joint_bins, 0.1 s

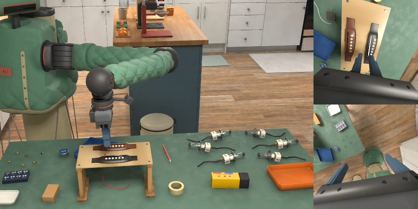R joints 119 24 -83 112 122 -96 92, 539 70 383, 0 0 -100, 0 -100 0, 110. L joints 111 72 -100 96 93 -98 -58, 742 599 202, 4 6 -100, 99 16 5, 21. Torso joints 520. Camera 1779 874 834, -90 -10 -43, -11 99 0

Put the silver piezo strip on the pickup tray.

128 128 128 128 128 128 128 255 127 126 129 124 132 127 128 49 128
